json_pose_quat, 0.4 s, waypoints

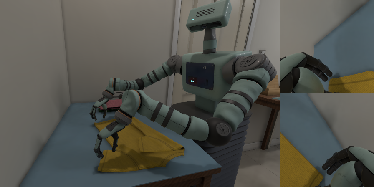R 609 -194 45, 2 1 -100, 98 19 2, 34, tips 13 16 104, 18 63 105, 3 63 105. L 631 114 50, 2 0 -100, -98 -19 -2, 34, tips 13 -16 105, 18 -62 106, 3 -63 106. Base. Camera 714 542 371, -41 -88 -25, -91 42 4
{"right": {"position": [0.609, -0.194, 0.045], "rotation": [0.005, 0.635, 0.772, 0.009], "gripper": 0.034, "thumb": [0.013, 0.016, 0.104], "index": [0.018, 0.063, 0.105], "middle": [0.003, 0.063, 0.105]}, "left": {"position": [0.631, 0.114, 0.050], "rotation": [0.007, -0.773, 0.635, -0.005], "gripper": 0.034, "thumb": [0.013, -0.016, 0.105], "index": [0.018, -0.062, 0.106], "middle": [0.003, -0.063, 0.106]}, "base": [0.000, 0.000, 0.000]}

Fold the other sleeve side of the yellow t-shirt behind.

{"right": {"position": [0.610, -0.194, 0.034], "rotation": [0.005, 0.636, 0.772, 0.009], "index": [0.018, 0.062, 0.105], "middle": [0.003, 0.062, 0.105]}, "left": {"position": [0.635, 0.114, 0.034], "rotation": [0.007, -0.772, 0.635, -0.007]}}
